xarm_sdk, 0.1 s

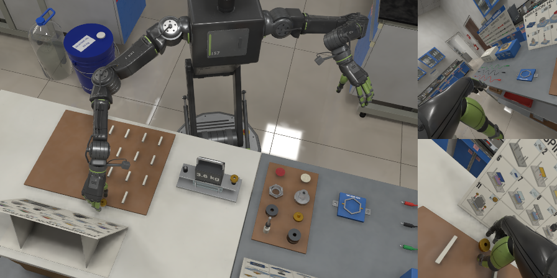R 597 -536 26, 0 0 -100, 93 -37 0, 28, tips 15 17 124, 15 77 126, 7 44 74, -10 40 66, -21 39 59. L 400 420 270, 22 13 -97, -83 -49 -26, 96, tips 15 12 123, 21 -106 124, 4 -106 125, -13 -107 122, -28 -104 102. Base. Camera 1348 -259 1510, -55 9 -83, 13 99 2
right.set_servo_cartesian([596.7, -536.4, 26.5, -179.9, 0.2, 68.1])
right.set_gripper_position(248)
right.move_thumb(14.8, 17.1, 124.4)
right.move_index(15.0, 76.7, 125.8)
right.move_middle(6.5, 43.7, 74.5)
right.move_ring(-9.6, 39.9, 65.7)
right.move_little(-21.4, 39.2, 59.4)
left.set_servo_cartesian([399.8, 419.8, 270.3, -165.1, 0.1, -59.4])
left.set_gripper_position(850)
left.move_thumb(15.0, 12.0, 123.1)
left.move_index(21.1, -105.7, 124.2)
left.move_middle(4.0, -106.2, 125.3)
left.move_ring(-12.5, -106.9, 121.5)
left.move_little(-28.1, -104.4, 102.2)
base.move(0.0, 0.0, 0.0)

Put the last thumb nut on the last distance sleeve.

right.set_servo_cartesian([596.4, -537.1, 25.2, -180.0, 0.2, 68.1])
right.set_gripper_position(249)
right.move_thumb(14.2, 16.6, 124.5)
right.move_index(15.0, 76.6, 125.8)
right.move_middle(6.5, 43.6, 74.5)
right.move_ring(-9.6, 39.9, 65.8)
right.move_little(-21.1, 38.6, 59.5)
left.set_servo_cartesian([399.9, 419.8, 270.1, -165.1, 0.0, -59.4])
base.move(0.0, 0.2, 0.0)
